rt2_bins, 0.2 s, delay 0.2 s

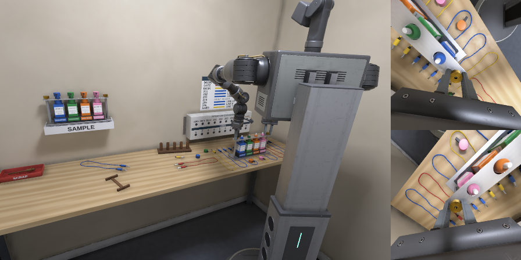R 645 -121 960, 0 0 -100, 7 100 0, 27. L 512 148 959, 0 1 -100, -88 48 1, 25. Base. Camera -852 495 1477, 94 -4 -33, -2 -100 5

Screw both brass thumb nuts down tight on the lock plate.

0 128 128 128 128 128 130 161 128 128 128 128 128 128 255 128 128 128
